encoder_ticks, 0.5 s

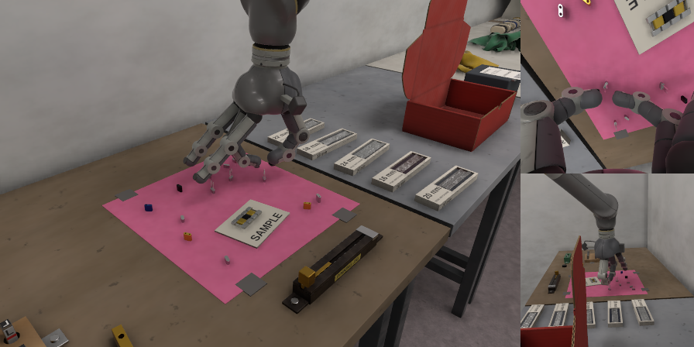R joints 4 42 10 89 -21 56 -66, 679 49 36, 3 5 -100, 52 85 6, 13, tips 0 -19 158, 30 124 158, 0 17 160, -30 124 157. Torso joints 687. Base. Camera 316 577 379, 50 -71 -49, -82 -58 0
2092,2525,2165,3058,1815,2686,1295,13,0,-19,158,30,124,158,0,17,160,-30,124,157,687,0,0,2048

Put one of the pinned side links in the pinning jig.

2068,2548,2134,3062,1843,2646,1415,13,0,-19,158,30,125,157,0,17,160,-30,124,157,687,0,0,2048
